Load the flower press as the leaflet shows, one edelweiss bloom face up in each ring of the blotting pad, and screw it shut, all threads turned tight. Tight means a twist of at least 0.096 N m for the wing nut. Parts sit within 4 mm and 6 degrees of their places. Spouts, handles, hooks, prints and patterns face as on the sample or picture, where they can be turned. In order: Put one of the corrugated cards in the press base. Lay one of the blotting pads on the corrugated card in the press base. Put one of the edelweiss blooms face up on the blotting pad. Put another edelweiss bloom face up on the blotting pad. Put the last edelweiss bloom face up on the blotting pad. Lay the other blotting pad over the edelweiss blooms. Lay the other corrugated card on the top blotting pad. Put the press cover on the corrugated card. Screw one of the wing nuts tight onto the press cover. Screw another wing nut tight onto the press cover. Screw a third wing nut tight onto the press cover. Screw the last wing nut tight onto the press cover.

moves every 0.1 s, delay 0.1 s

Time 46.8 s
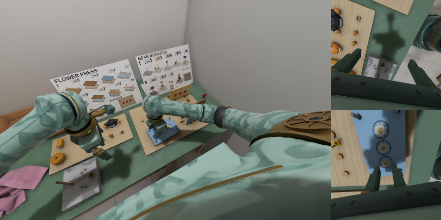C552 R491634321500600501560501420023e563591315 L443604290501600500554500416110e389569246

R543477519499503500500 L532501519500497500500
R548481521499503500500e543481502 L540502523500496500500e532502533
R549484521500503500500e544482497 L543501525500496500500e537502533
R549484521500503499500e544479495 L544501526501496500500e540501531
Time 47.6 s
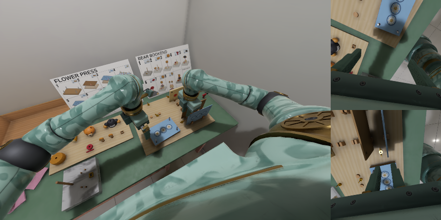C552 R532618338500600500552500415023e599571312 L478606310500600499564500423110e420568271

R548484521500503499500 L533501518501497499500e536500511
R547486520500503500500 L522501512501498500500
R545493518498503503500 L511500506
R539501516496503507500
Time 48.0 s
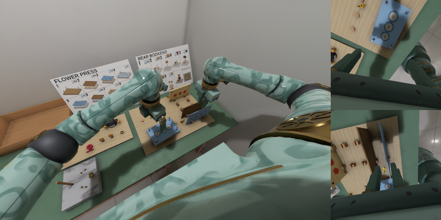C552 R553613347498600498548500412023e612557305 L489606316500600500567500425110e432568274

R524510511496502509500
R508516504496501508500 L499500500
R501512501497501505500
hold
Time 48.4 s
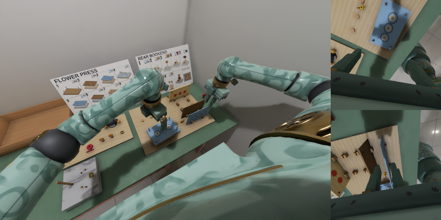C552 R559618350486599493546500411023e616553302 L489606316500600500567500425110e431568274

hold
hold
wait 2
R499500498
hold
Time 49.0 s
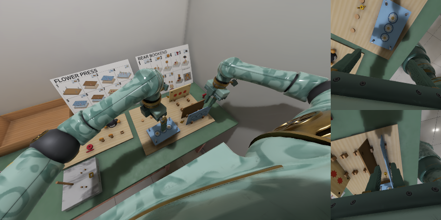C552 R559618350486599493546500411023e616553302 L489606316500600500567500425110e431568274

R499499499
hold
hold
R500510500
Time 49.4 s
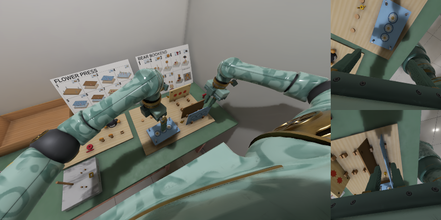C552 R558618350486599493546500411023e616553302 L489606316500600500567500425110e431568274

R500520500
R500522500
R500519499
R500513499
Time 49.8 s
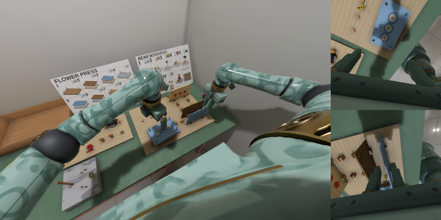C552 R558626350486599493546500411023e614559302 L489606316500600500567500425110e431568274

R500505500
R500501500
R500500500500500500477
hold
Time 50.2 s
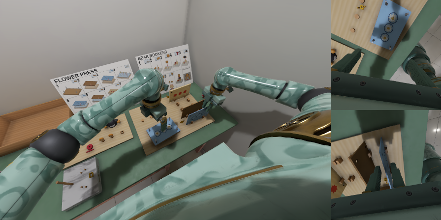C552 R558629350486599493546500411023e614560302 L489606316500600500567500425110e431568274

hold
hold
R499497499
R499487499
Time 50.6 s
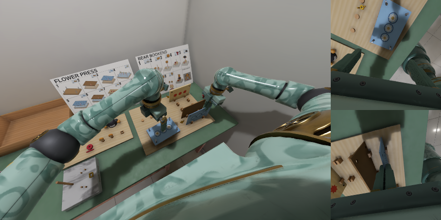C552 R558628350486599492545500411001e614560302 L489606316500600500567500425110e431568274

R498476499
R488468493
R475466486
R463472482
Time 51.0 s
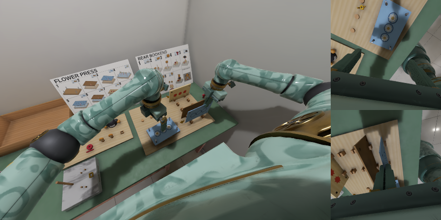C552 R553616347486599493546500411001e614555303 L488606316500600500567500425110e431568274

R454479481
R449485482501498501500
R448491483503496502500e471528518
R448496483507492505500e471529513
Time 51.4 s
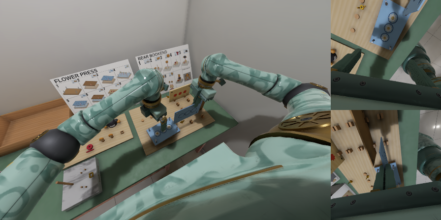C552 R532609340485599495548502412001e604564311 L489606316500600500567500425110e432568274

R449499483511488508500e475529506
R458503485515486512500
R469508487517484515500
R479510489518485518500
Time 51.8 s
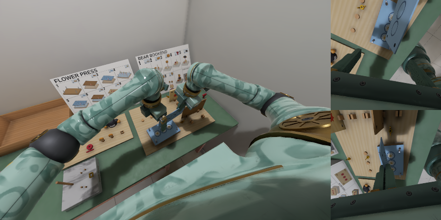C552 R513610333469594511562529427001e598577309 L489606316500600500567500425110e432568274

R486511492518488518500
R491512493518491519500e521521450
R494512493517494519500e521519443
R497513494517498519500
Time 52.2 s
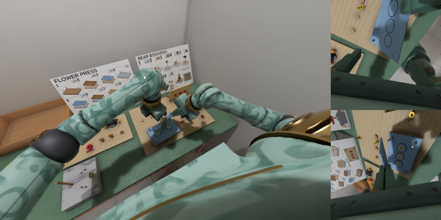C552 R508615330442577527558562447001e606586288 L489606316500600500567500425110e431568274

R498514494518501519500
R500516493518503518500
R501516492517506517500
R502516492517509515500
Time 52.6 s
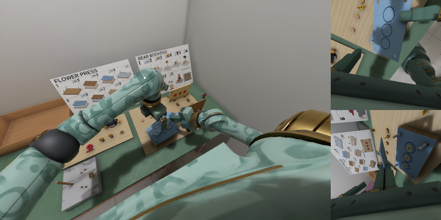C552 R507621327426549547535587464001e607592261 L489606316500600500567500425110e431568274

R502517491517511514500
R502518490517513513500
R502519491515513512500
R502518493512511509500
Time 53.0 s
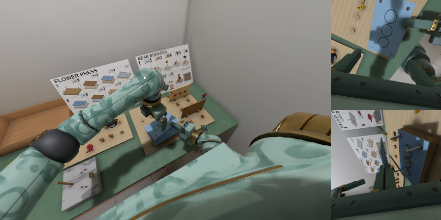C552 R508629324430520569512598483001e595598237 L489606316500600500567500425110e431568274

R503515495508508505500
R502508497504504502500
hold
R500500500
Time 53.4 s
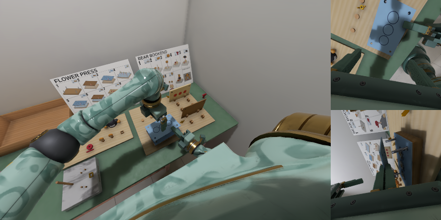C552 R509633322435512575506599490001e589600231 L489606316500600500567500425110e431568274

hold
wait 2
R501504499500501501500
R502508499
R501510500501501501500
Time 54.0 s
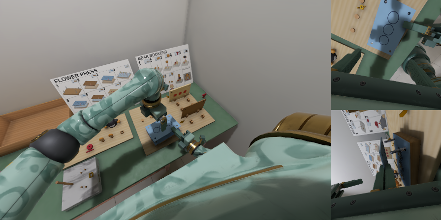C552 R509635322435511576506599490001e588600231 L489606316500600500567500425110e431568274

R500509500
R500508499
R500508499
hold
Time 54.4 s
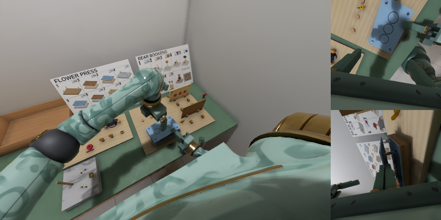C552 R509639322436510576505599491001e587601231 L489606316500600500567500425110e431568274

R500501500
hold
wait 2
R500499500500500500512
hold
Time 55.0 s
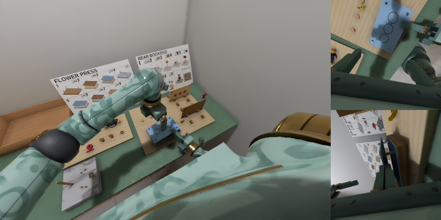C552 R509639322436510576505599491014e587601232 L489606316500600500567500425110e431568274

hold
hold
R501500499500499500500
R503500495500497500500
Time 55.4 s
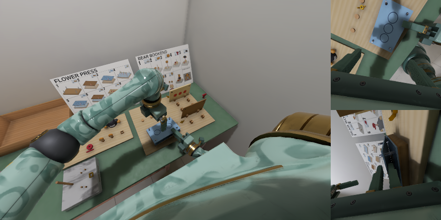C552 R509639322435510576505599491013e587601232 L489606316500600500567500425110e432568274

R506499490499494500500
R508498487500492500500
R510499485500491500500
R509499486500492500500
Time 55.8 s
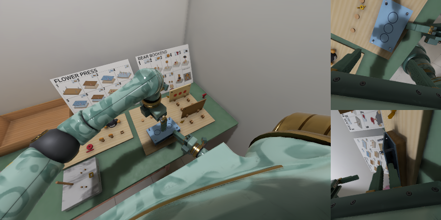C552 R512639317428511568506599491013e597597236 L489606316500600500567500425110e431568274

R507497490500493500500e521488513
R505490499497497498500e517489509
R505483508492500495511
R510480516486502491500
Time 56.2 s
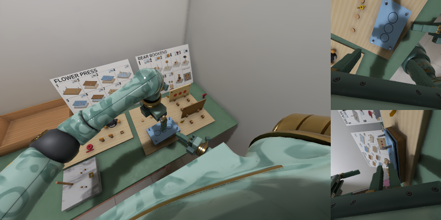C552 R515635316425517563510598485024e605591239 L489606316500600500567500425110e431568274

R515480522482504487500
R518481525480504486500
R520483526480504486500
R521485526480504486500
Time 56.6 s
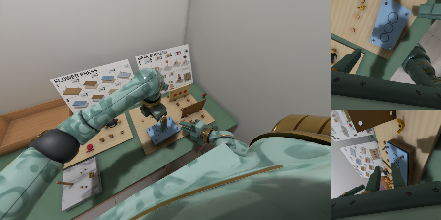C552 R523626327434549557527586457024e612587248 L489606316500600500567500425110e431568274

R521486526479504485500
R522487527479504485500
R523488528480504486500
R523489529480503486500
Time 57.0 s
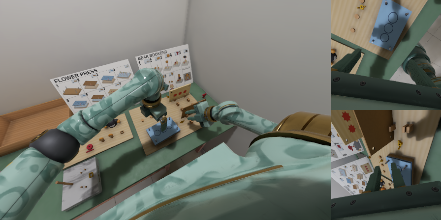C552 R532621338450577540540562432024e619575275 L489606316500600500567500425110e431568274

R523489529479503485500e500450565
R525490529480504485500e492462552
R527490529480504486500e485486538
R527493530480504487500e478507531
